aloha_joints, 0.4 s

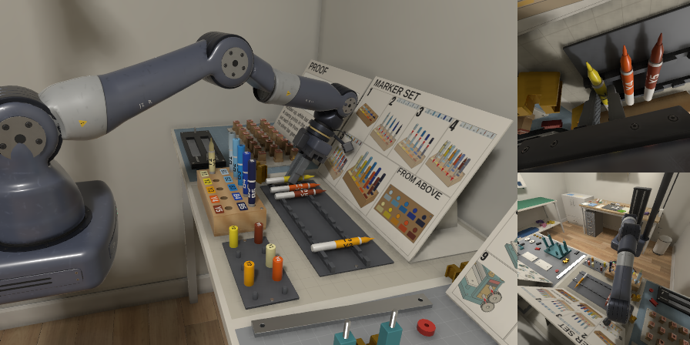R joints -16 82 23 8 105 17, 597 185 30, -51 0 -86, -1 -100 1, 14. Torso joints 501. Base. Camera 247 -653 441, 27 87 -41, 96 -29 2
[-0.277, 1.429, 0.395, 0.141, 1.827, 0.288, 0.13, 0.501, 0.000, 0.000, 0.000]

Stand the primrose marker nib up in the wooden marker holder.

[-0.298, 1.149, 0.689, 0.130, 1.682, 0.259, 0.00, 0.501, 0.000, 0.000, 0.000]
